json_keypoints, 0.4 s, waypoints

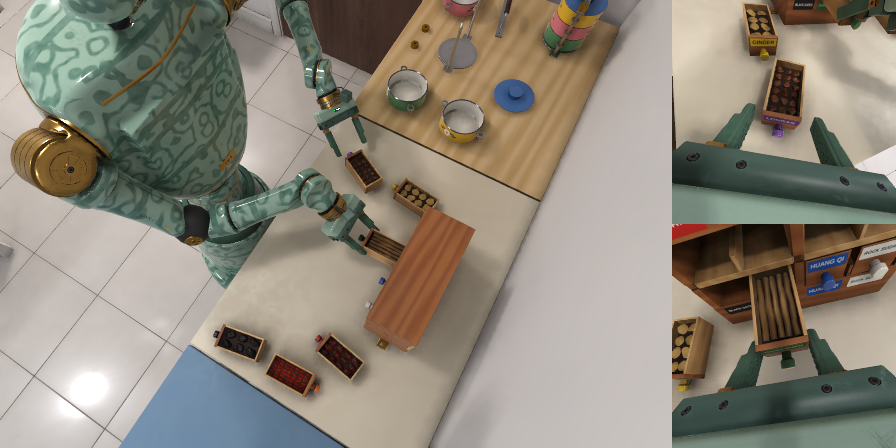R 532 25 80, 74 0 -68, 0 -100 0, 56. L 354 249 64, 69 -38 -62, -48 -88 0, 72. Base. Camera 656 -298 1090, -20 30 -93, 86 51 -2
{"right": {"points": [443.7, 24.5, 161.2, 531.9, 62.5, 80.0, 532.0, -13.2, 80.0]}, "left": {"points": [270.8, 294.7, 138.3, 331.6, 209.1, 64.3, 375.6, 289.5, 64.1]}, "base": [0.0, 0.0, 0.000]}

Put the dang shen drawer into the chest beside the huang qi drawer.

{"right": {"points": [478.9, 24.4, 166.1, 566.8, 57.3, 84.4, 566.9, -8.1, 84.4]}, "left": {"points": [270.8, 294.4, 138.5, 331.5, 208.7, 64.5, 375.5, 289.2, 64.2]}, "base": [0.2, 0.3, -0.001]}
